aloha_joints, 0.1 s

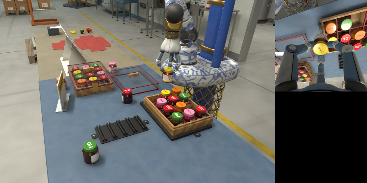R joints 16 27 71 110 -30 64 22, 363 260 164, 0 -1 -100, 69 72 0, 37, tips 0 -28 146, 22 13 146, -23 13 146. Torso joints 516. Base. Camera 879 1001 545, -38 -78 -49, -90 43 2
[0.276, 0.477, 1.247, 1.921, -0.516, 1.121, 0.376, 0.26, 0.000, -0.028, 0.146, 0.022, 0.013, 0.146, -0.023, 0.013, 0.146, 0.516, 0.000, 0.000, 0.000]

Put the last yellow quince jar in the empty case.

[0.127, 0.602, 1.272, 1.817, -0.625, 1.199, 0.172, 0.16, 0.000, -0.015, 0.141, 0.006, 0.004, 0.138, -0.006, 0.004, 0.138, 0.514, 0.000, 0.000, 0.000]
